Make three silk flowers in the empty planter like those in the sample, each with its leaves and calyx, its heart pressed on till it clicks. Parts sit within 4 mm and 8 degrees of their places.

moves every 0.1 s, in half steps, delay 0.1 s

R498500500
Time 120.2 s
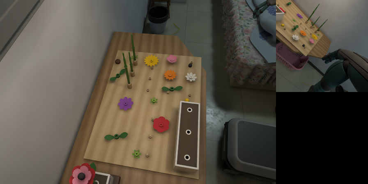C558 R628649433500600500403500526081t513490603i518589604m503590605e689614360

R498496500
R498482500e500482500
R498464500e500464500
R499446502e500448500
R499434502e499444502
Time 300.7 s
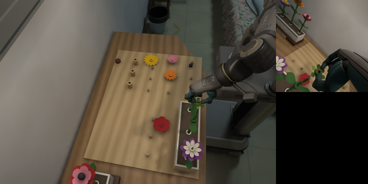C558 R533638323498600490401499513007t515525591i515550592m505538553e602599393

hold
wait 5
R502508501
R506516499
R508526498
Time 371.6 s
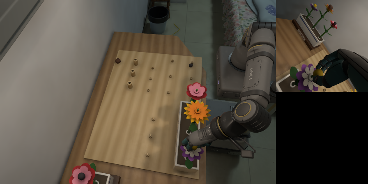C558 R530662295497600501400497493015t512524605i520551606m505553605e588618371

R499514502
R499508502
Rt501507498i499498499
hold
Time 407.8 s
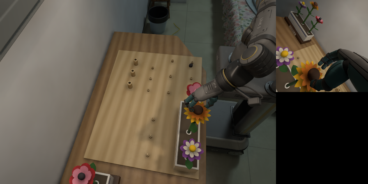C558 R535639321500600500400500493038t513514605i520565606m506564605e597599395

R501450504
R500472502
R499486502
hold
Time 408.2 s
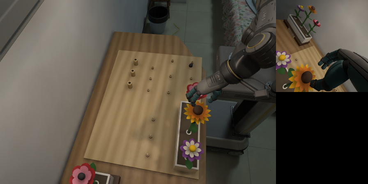C558 R535633321500600500400500493038t513514605i520565606m506564605e596600395

hold
hold
B498496500
B493486500
B487471500
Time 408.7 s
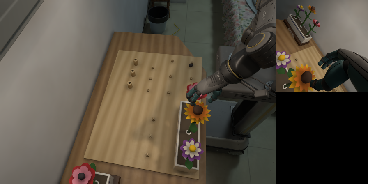C558 R536633323500600501400500493038t513514605i520565606m506564605e598599396

B481457501
B477449501
B476447501
B478452500
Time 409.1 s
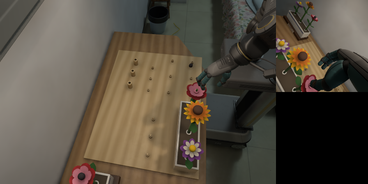C558 R548632340500600500400500493038t513514605i520565606m506564605e610599413

B483462500
B489477500
hold
hold
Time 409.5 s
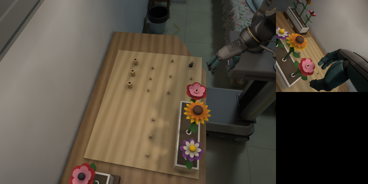C558 R555632350500600500400500493038t513514605i520565606m506564605e616600423

hold
hold
hold
hold
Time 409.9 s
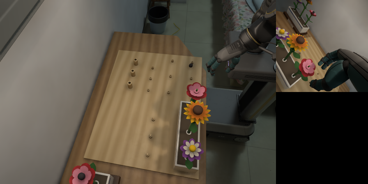C558 R555632349500600500400500493038t513514605i520565606m506564605e616600423

hold
R499496511t500503500i500499500
R498496523500502500500t500507499i500497499m500498499
R498512550500506500500t500503500i500497500m500498500
R496534573500512500500t500503500
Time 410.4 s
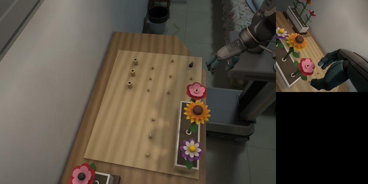C558 R554633353500600500400500494032t513518604i520562605m506563605e618598425

R497558594500516500500t500506499i499497500m500497500
R493572605500518500500t500499500i500499500m500499500
R495582611500520500500
R495586611500522500500
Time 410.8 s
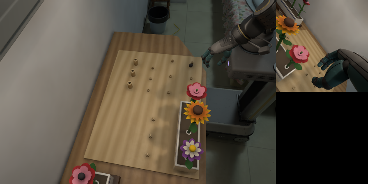C558 R554645370499600500400499505030t513518604i520561605m506562605e627595433

R495588611500526498500
R494590609500526498500
R494590607500526498500
R496592606502526500500
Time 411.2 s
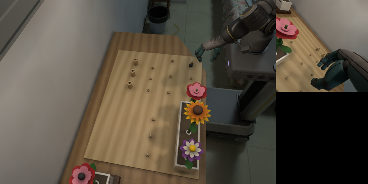C558 R554659386500600500402500518031t513517604i520561605m506562605e634594438

R495592604502526500500
R495594604502526500500
R495594602500526500500
R495596602500526500500
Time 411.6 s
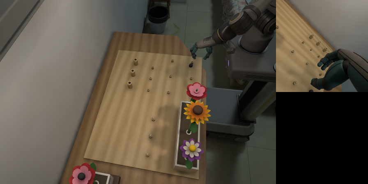C558 R553674403500600500405500532031t513517604i520561605m506562605e636594439

R496598600500524500500
R495600596500520500500
R496596583500516500500
R496590567500514500500
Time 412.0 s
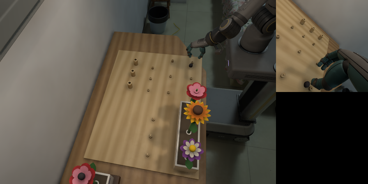C558 R553691419500600500410500544031t513517604i520561605m506562605e631594438

R498572542
R499554521
R500532506500502500500
hold
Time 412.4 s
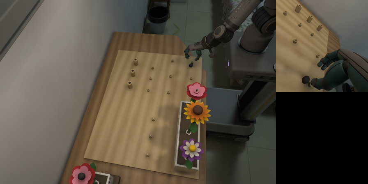C558 R553702424500600500412500548031t513517604i520561605m506562605e623595437

hold
hold
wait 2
R501512504
R503528503
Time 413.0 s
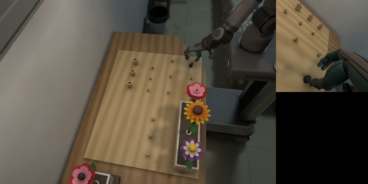C558 R553703424500600500412500548031t513517604i520561605m506562605e622595437

R503550505
R503562503
R503558503
R502544501
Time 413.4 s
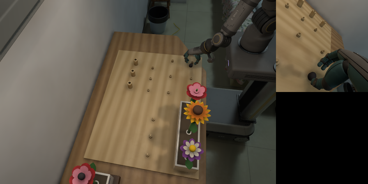C558 R554712424500600500412500548031t513517604i520561605m506562605e614598435

R500526502
hold
hold
hold
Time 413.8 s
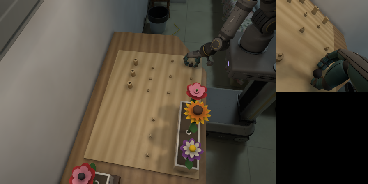C558 R554715424500600500412500548031t513517604i520561605m506562605e610599434

hold
Rt500505500i500495500m500495500
hold
Ri500495500
Rt500504500i500494500m500495500
Rt500504500i500495500
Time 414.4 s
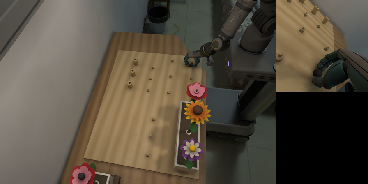C558 R554714424500600500412500548021t513522604i520555605m506556605e610599434

Ri500494500m500495500
Rt500504500i500494500m500495500
Rt500499500i500499500m500495500
Rt500504499i499498499m500499499
